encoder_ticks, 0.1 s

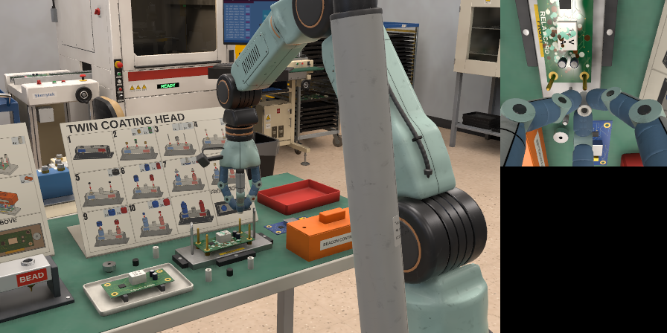R joints 15 18 99 3 53 28, 457 -121 955, 0 0 -100, 71 -70 0, 7, tips 0 -11 146, 10 5 147, -11 6 146. Torso joints 227. Base. Camera -362 715 1394, 66 -70 -29, -73 -69 0
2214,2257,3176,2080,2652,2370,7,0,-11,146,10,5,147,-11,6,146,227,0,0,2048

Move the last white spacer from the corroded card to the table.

2216,2197,3201,2079,2689,2370,0,0,-3,142,-2,-1,139,0,0,140,227,0,0,2048
